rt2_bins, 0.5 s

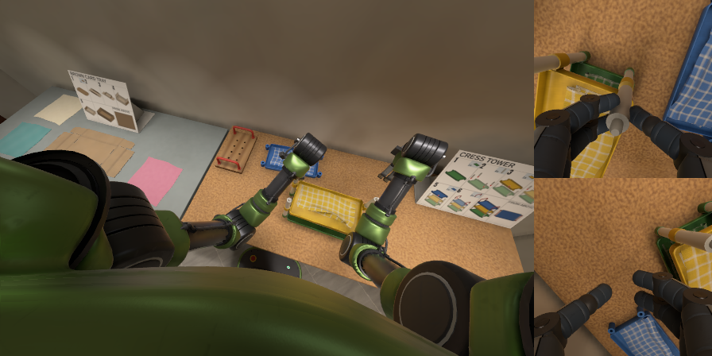R 536 -372 251, 0 1 -100, -86 50 0, 21, tips 0 -20 145, 12 18 146, -12 18 147. L 476 -31 219, -10 -1 -99, 99 12 -10, 8, tips 0 13 144, 12 -12 146, -12 -13 145. Base. Camera 96 13 870, 45 10 -89, 22 -97 0

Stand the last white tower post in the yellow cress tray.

0 128 128 128 128 128 128 213 128 128 128 128 128 128 128 128 128 128 128 124 128 129 128 255 128 128 128 128 128 128 128 128 128 128 128 128
